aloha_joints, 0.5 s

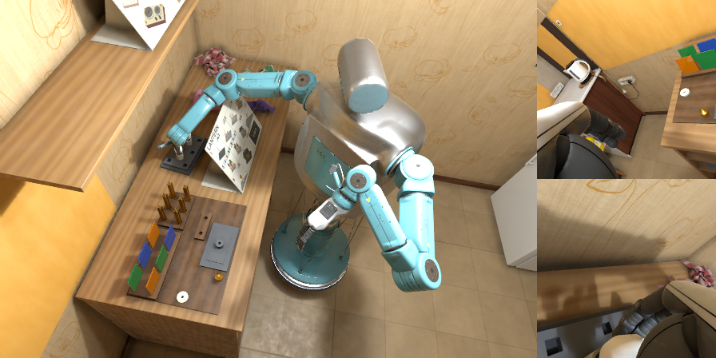R joints 68 59 -87 68 54 -89 130, 435 -575 90, 0 0 -100, -40 -91 0, 29, tips 15 23 125, 24 67 126, 6 67 125. L joints 84 44 -51 140 69 -115 80, 376 171 387, 0 0 -100, -100 0 0, 96, tips 15 12 123, 21 -106 124, 4 -106 125. Torso joints 377. Base. Camera 807 391 1271, -41 -41 -82, -77 63 7
[1.462, 0.766, -0.885, 2.444, 1.210, -2.013, 1.392, 1.00, 0.015, 0.012, 0.123, 0.021, -0.106, 0.124, 0.004, -0.106, 0.125, 1.186, 1.036, -1.520, 1.182, 0.950, -1.554, 2.262, 0.30, 0.015, 0.023, 0.125, 0.024, 0.067, 0.126, 0.006, 0.067, 0.125, 0.377, 0.000, 0.000, 0.000]

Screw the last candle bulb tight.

[1.462, 0.766, -0.885, 2.444, 1.210, -2.013, 1.392, 1.00, 0.015, 0.012, 0.123, 0.021, -0.106, 0.124, 0.004, -0.106, 0.125, 1.149, 1.218, -1.555, 1.460, 0.778, -1.292, 1.987, 0.42, 0.015, 0.019, 0.125, 0.024, 0.075, 0.126, 0.006, 0.074, 0.125, 0.377, 0.000, 0.000, 0.000]
